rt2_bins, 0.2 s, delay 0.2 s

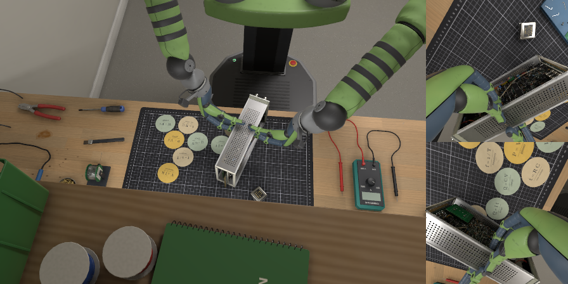R 632 -98 124, 27 89 -36, -11 -34 -93, 26, tips 15 20 147, 23 60 144, 6 61 144. L 647 -50 124, -28 -91 -31, -10 -29 95, 0, tips 13 -33 146, 19 -47 143, 7 -47 143. Camera 1134 -72 1027, -43 -9 -90, -11 99 -5

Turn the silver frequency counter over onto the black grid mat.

0 128 128 128 128 128 128 229 128 130 128 128 125 128 128 125 128 128 128 128 128 128 128 255 128 128 128 128 130 127 128 128 128
